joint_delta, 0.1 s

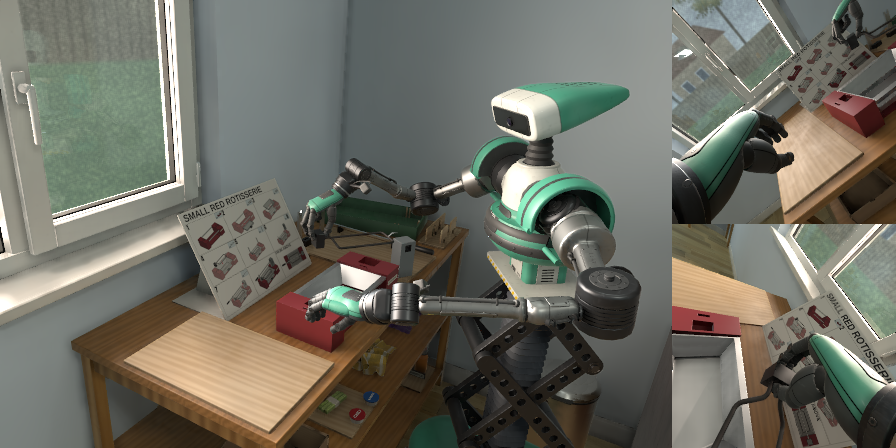R joints 49 35 -35 103 43 -77 19, 572 -136 209, 9 5 -100, 93 36 10, 21, tips 15 27 124, 24 63 126, 6 64 125, -10 43 56, -22 42 51. L joints 47 82 -52 97 132 -33 -57, 534 328 202, 31 -29 -90, -68 59 -43, 26, tips 15 -39 125, 21 -80 126, 4 -80 125, -12 -81 122, -28 -83 109. Torso joints 293. Base. Camera 569 1247 789, -3 -93 -37, -100 1 5

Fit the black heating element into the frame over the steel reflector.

R528441464457520517438485t502517495i498491497m500495498r500500500l501500501 L500500500500502500499501t500500500i501499500m500500500r500501500l500501501 B500500500
